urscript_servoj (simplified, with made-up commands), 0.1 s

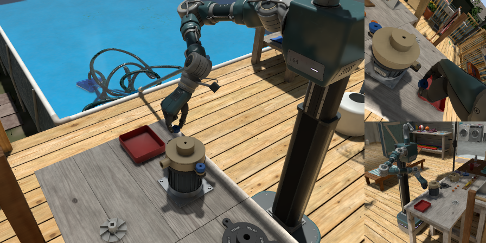R joints 51 71 -76 132 31 -63 67, 439 -192 155, 1 1 -100, 100 9 1, 10, tips 15 30 124, 15 65 125, 7 45 63, -10 43 56, -22 42 51. Torso joints 782. Base. Camera 907 528 856, -44 -65 -62, -82 57 0
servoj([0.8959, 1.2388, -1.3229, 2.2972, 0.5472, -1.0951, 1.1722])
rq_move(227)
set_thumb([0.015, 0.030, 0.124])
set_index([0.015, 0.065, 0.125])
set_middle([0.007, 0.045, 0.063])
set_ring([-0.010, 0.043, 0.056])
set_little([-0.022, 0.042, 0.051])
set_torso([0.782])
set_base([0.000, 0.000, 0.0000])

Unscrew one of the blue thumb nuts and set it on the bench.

servoj([0.7674, 1.2442, -1.3602, 2.2704, 0.3645, -1.0508, 1.3030])
rq_move(255)
set_thumb([0.017, 0.047, 0.119])
set_index([0.018, 0.048, 0.119])
set_middle([0.007, 0.044, 0.063])
set_ring([-0.010, 0.042, 0.056])
set_little([-0.021, 0.041, 0.051])
set_base([0.000, 0.000, 0.0001])
